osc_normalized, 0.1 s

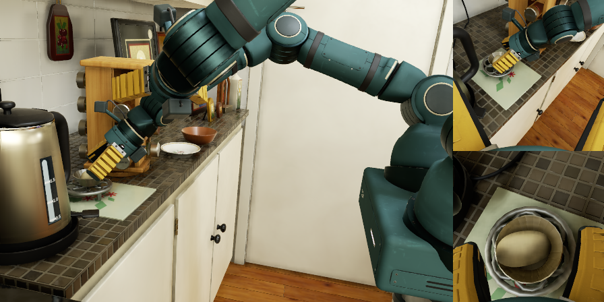R 770 50 66, 62 38 -68, 52 -85 1, 71. L 557 207 267, 55 -72 -42, -80 -59 -3, 87. Camera 314 805 372, 20 -94 -29, -97 -23 7

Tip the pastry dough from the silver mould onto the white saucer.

[-0.021, 0.000, 0.007, 0.013, -0.015, 0.020, -0.62, 0.000, 0.000, 0.000, 0.000, 0.000, 0.000, -1.00]
